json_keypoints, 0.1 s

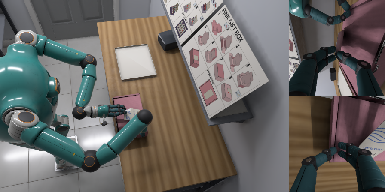R 567 -250 913, -3 17 -99, -16 97 17, 2, tips 0 -9 144, 12 10 147, -12 10 147. L 498 -146 950, 96 0 -28, -28 0 -96, 2, tips 0 9 146, 12 -9 146, -12 -9 146. Base. Camera 412 -733 2120, 16 49 -86, 98 -21 7
{"right": {"points": [570.1, -269.7, 1031.0, 568.8, -260.5, 910.9, 565.3, -238.9, 914.6], "thumb": [0.0, -9.1, 144.0], "index": [11.5, 10.4, 146.6], "middle": [-11.5, 10.1, 146.7]}, "left": {"points": [383.0, -146.5, 983.9, 495.1, -146.3, 939.6, 501.2, -146.4, 960.4], "thumb": [0.0, 9.4, 145.7], "index": [11.5, -9.4, 146.2], "middle": [-11.5, -9.3, 145.9]}, "base": [0.0, 0.0, 0.000]}

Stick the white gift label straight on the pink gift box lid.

{"right": {"points": [570.0, -269.2, 1028.0, 568.6, -261.8, 907.5, 564.5, -236.2, 912.0], "thumb": [0.0, -13.1, 146.1], "index": [11.5, 9.9, 147.0], "middle": [-11.5, 10.4, 147.2]}, "left": {"points": [387.0, -146.5, 989.1, 500.8, -146.4, 949.2, 506.1, -146.4, 970.4], "thumb": [0.0, 9.4, 144.7], "index": [11.5, -9.2, 146.2], "middle": [-11.5, -9.2, 145.9]}, "base": [0.1, -0.1, 0.000]}
